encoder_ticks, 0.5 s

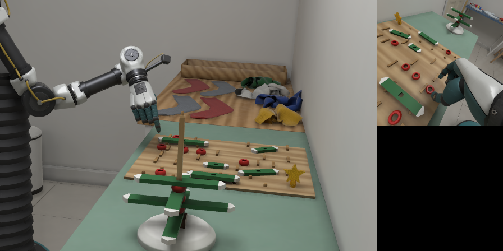R joints 26 2 90 -40 -101 100, 504 -363 83, 33 -10 -94, -28 -96 1, 24, tips 15 20 124, 15 74 125, 6 44 74, -10 41 66, -21 39 60. Torso joints 304. Base. Camera -2 -1800 513, 38 89 -27, 93 -38 5
2341,2074,3069,1597,900,3191,24,15,20,124,15,74,125,6,44,74,-10,41,66,-21,39,60,304,0,0,2048

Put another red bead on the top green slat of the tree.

2341,2072,3072,1595,899,3189,24,15,21,125,15,74,125,6,44,75,-10,41,65,-21,39,60,304,-1,1,2051
